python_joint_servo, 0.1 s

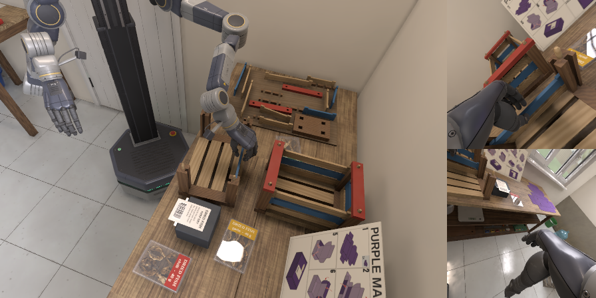R joints 82 28 -76 140 27 -104 19, 357 -235 193, 0 0 -100, 100 0 0, 96, tips 15 -12 123, 21 106 124, 4 106 125, -13 107 122, -28 104 102. L joints 25 81 -101 58 49 -72 85, 663 249 111, -3 5 -100, -76 -65 -1, 15, tips 15 -32 125, 21 -62 126, 4 -62 126, -13 -63 122, -27 -65 109. Torso joints 574. Base. Camera 1102 -83 826, -54 31 -78, 43 90 6
right.servo_j([1.438, 0.496, -1.330, 2.437, 0.473, -1.810, 0.325])
right.gripper.move(0.096)
right.move_thumb(0.015, -0.012, 0.123)
right.move_index(0.021, 0.106, 0.124)
right.move_middle(0.004, 0.106, 0.125)
right.move_ring(-0.013, 0.107, 0.122)
right.move_little(-0.028, 0.104, 0.102)
left.servo_j([0.443, 1.416, -1.770, 1.016, 0.860, -1.255, 1.484])
left.gripper.move(0.015)
left.move_thumb(0.015, -0.032, 0.125)
left.move_index(0.021, -0.062, 0.126)
left.move_middle(0.004, -0.062, 0.126)
left.move_ring(-0.013, -0.063, 0.122)
left.move_little(-0.027, -0.065, 0.109)
torso.move(0.574)
base.move(0.000, 0.000, 0.000)

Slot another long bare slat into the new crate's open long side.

right.servo_j([1.454, 0.486, -1.346, 2.436, 0.464, -1.802, 0.315])
left.servo_j([0.462, 1.488, -1.742, 1.060, 0.911, -1.310, 1.453])
left.move_little(-0.028, -0.064, 0.109)
torso.move(0.576)
